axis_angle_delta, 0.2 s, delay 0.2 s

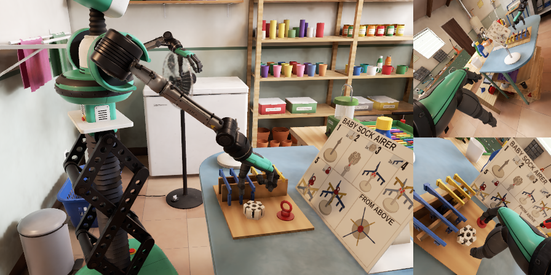R 260 -631 103, -1 1 -100, 98 -20 -1, 74, tips 15 2 124, 24 92 125, 7 91 125, -10 40 66, -21 39 60. L 494 223 306, 8 -25 -97, -33 91 -26, 96, tips 15 12 123, 21 -106 124, 4 -106 125, -13 -107 122, -28 -104 102. Base. Camera -300 -1296 585, 48 81 -35, 86 -51 -1

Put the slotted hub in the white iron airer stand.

right position: 0.3 0.6 -0.6; rotation: 0.04 -0.01 -1.00 2.3; gripper: 7.4; index: 0.0 0.0 0.0; middle: 0.0 0.0 0.0; ring: 0.0 0.0 0.0; little: 0.1 0.0 -0.1
left position: 0.0 -0.1 0.0
base: 0.0 0.0 0.0
